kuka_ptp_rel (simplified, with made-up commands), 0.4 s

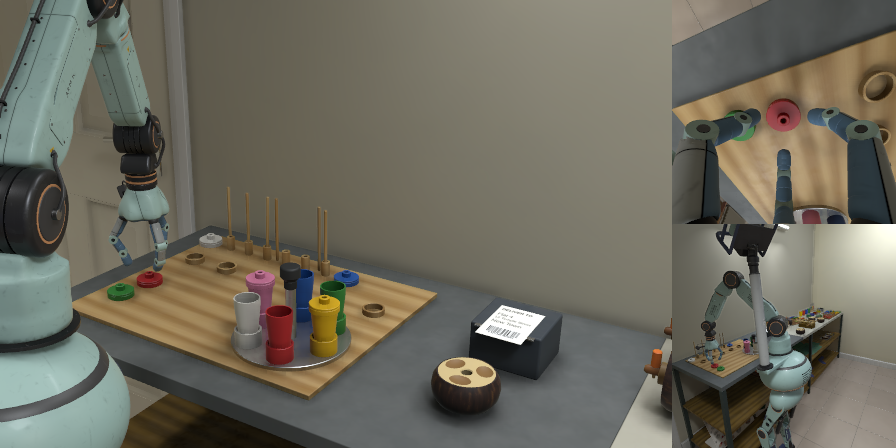R joints -25 34 113 -4 29 77, 410 198 64, 1 0 -100, 67 -74 0, 61, tips 0 -38 146, 33 19 146, -33 19 146. Torso joints 317. Base. Camera -617 -914 683, 79 51 -35, 55 -84 1

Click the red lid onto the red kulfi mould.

PTP_REL {A1 0.11, A2 2.60, A3 0.02, A4 -0.32, A5 -2.62, A6 0.26}
GRIP(60.8)
